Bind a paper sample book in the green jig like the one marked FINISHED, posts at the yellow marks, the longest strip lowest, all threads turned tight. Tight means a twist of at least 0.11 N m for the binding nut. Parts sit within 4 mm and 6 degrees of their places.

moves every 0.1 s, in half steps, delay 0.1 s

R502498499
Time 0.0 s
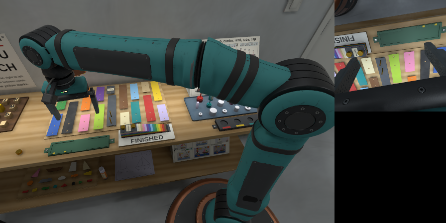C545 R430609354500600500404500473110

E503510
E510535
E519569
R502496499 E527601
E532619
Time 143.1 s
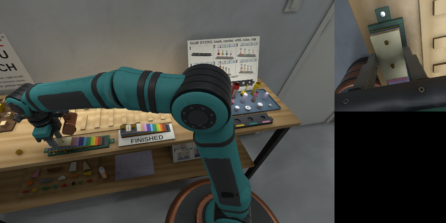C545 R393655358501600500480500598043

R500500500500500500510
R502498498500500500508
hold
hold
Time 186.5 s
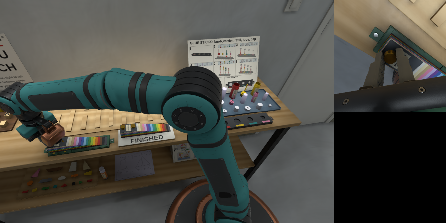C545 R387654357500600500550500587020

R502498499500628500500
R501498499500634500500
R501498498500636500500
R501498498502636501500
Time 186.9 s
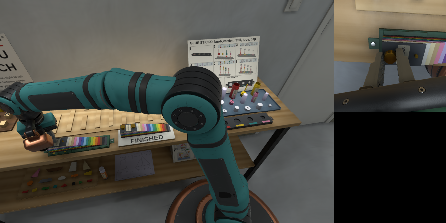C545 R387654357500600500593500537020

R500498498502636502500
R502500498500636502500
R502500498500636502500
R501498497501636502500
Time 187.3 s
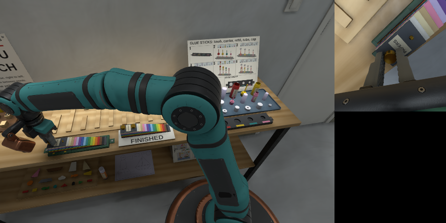C545 R387654357500600500591500459020

R502498499501636502500
R501498499500636503500
R501498498501636503500
R501498498500636500500
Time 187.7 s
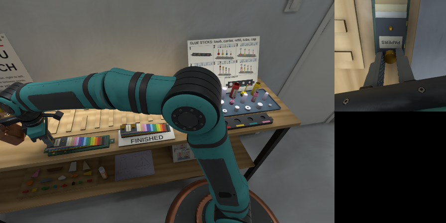C545 R387654357500600500533500406020

R500498498500636500500
R500498498500636500500
R499498498502636501500
R502498499501636502500
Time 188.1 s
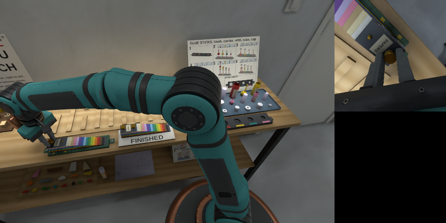C545 R387654357500600500455500411020

R502498499501636502500
R501498498500636500500
R501498498500636500500
R501498498500634500500
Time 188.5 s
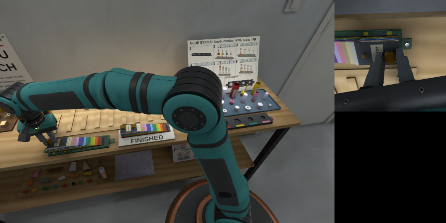C545 R387654357500600500404500471020

R500498498500634500500
R502498500500636500500
R502498499500636500500
R502498499500636500500
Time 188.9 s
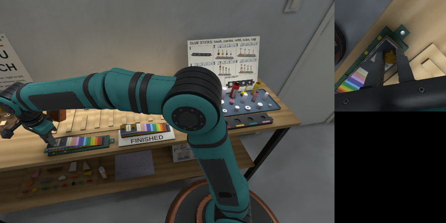C545 R387654357500600500412500548020

R502498499500636500500
R501498498500634500500
R501498498500600500500
R501498498500556500510
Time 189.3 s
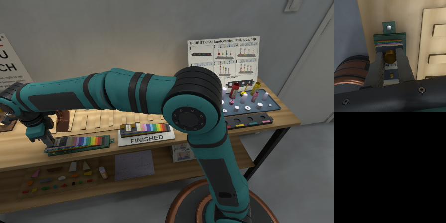C545 R387654357500600500474500597020

R502498498500518500509
hold
hold
R502496500500496500500
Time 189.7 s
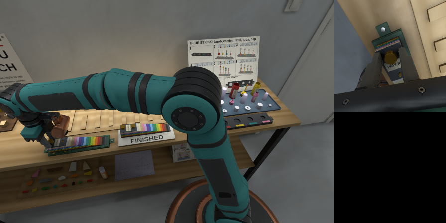C545 R387654357500600500498500600029

R502496500500464500500
R502496500500420500500
R502496498500382500500
R502496498500366500500
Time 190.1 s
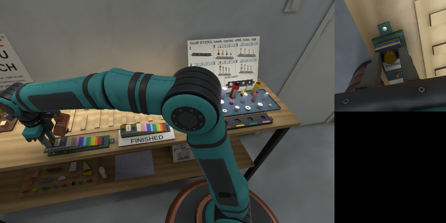C545 R387654357500600500480500598029

R501496498500364500500
R501496498500364500500
R501496499500362500500
R503496498500362500500
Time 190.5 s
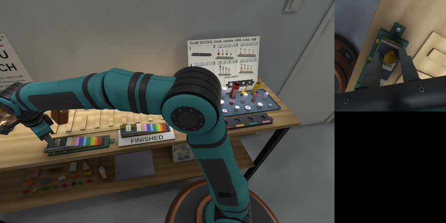C545 R386654357500600500416500555029

R504496499500362500500
R502498500500364502500
R502498500500364502500
R502498499500362502500
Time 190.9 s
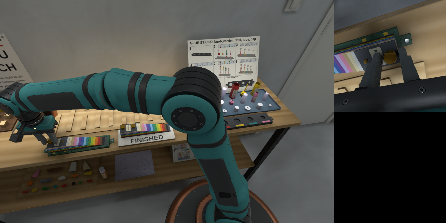C545 R387654357500600500403500476029

R503496499500362500500
R501496498500362500500
R502496499500364500500
R502496499500364500500
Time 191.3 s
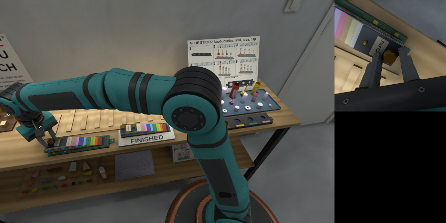C545 R387654357500600500451500413029

R504496499500362500500
R502496500500366500500
R502498500500398500500
hold
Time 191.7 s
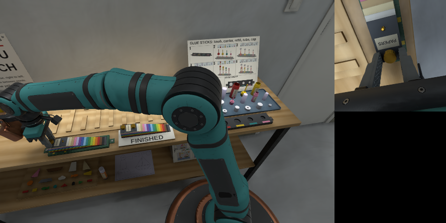C545 R387654357500600500529500404029

R503498499500480500500
hold
hold
hold
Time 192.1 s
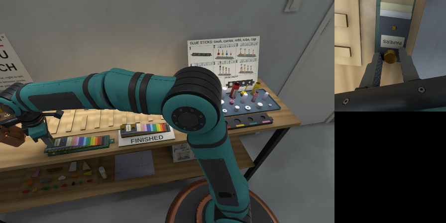C545 R387654357500600500552500415029

R501496498500502500471
hold
hold
hold
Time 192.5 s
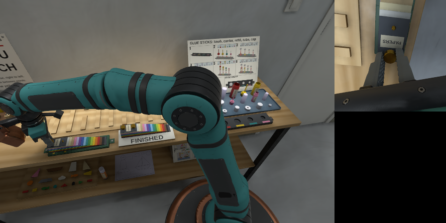C545 R387654357500600500551500414020

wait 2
R503498499500546500500
R503498499500592500500
R503498499499630502500
R503498499499638502500
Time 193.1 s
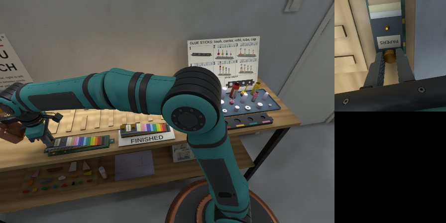C545 R387654357500600500522500402020

R502498498500640500500
R502498498500640500500
R501498498500640500500
R502498499500640500500
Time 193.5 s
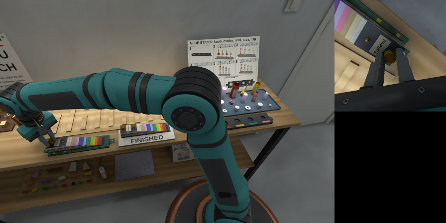C545 R387654357500600500443500418020

R502498499500642500500
R501498498500642500500
R501498498500642500500
R500498498500640500500
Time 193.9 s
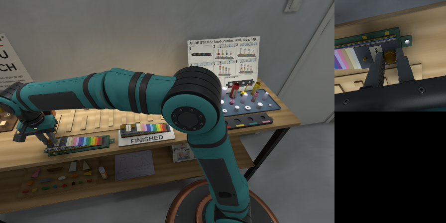C545 R387654357500600500401500487020

R500498498500642500500
R502498498500642500500
R501498497500642500500
R502498499501642502500
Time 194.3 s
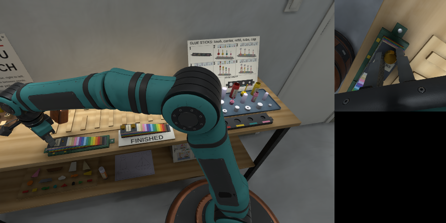C545 R387654357500600500424500565021

R501498499500628500500
R503498499500586500500
hold
R502496499500512500500
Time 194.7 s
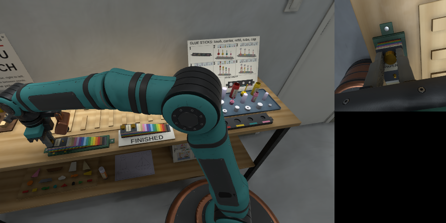C545 R386654357500600500480500598020

hold
hold
R502498498500524500500
R502498498500544500500
R502498498500542500500
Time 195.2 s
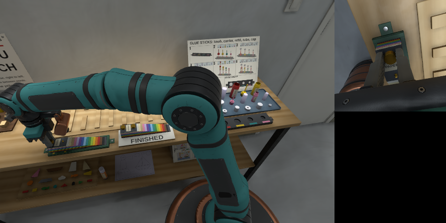C545 R387654357500600500485500599020

hold
hold
hold
R502496498500502500500
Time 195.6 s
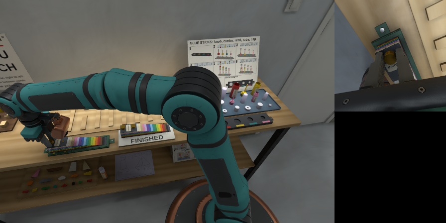C545 R387654357500600500503500600020

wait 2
R502496498500502500510
R502498500500502500509
R502498500500494500500
R502496500500456500500
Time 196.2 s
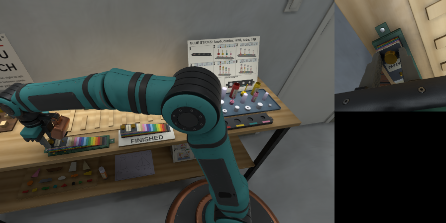C545 R387654357500600500503500600029

R502494498500414500500
R502494498500382500500
R502496498500372500500
R503496499500368500500
